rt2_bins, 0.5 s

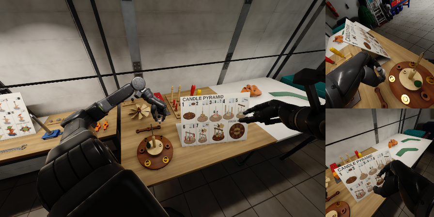R 461 47 334, 0 64 -77, 100 -1 0, 21, tips 15 21 124, 15 72 126, 6 44 75, -10 40 66, -21 39 59. L 355 377 166, -19 -22 -96, -70 72 -2, 10, tips 15 -29 124, 15 -62 126, 6 -46 63, -10 -42 56, -22 -41 51. Base. Head 44 39. Camera 59 62 602, 55 54 -64, 70 -72 -1

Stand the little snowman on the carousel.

0 128 128 128 128 128 128 197 128 128 128 128 128 128 128 128 128 128 128 128 128 128 128 84 82 92 130 126 64 255 128 128 128 128 128 128 128 128 128 128 128 128 128 128 128 128 128 128 128 128
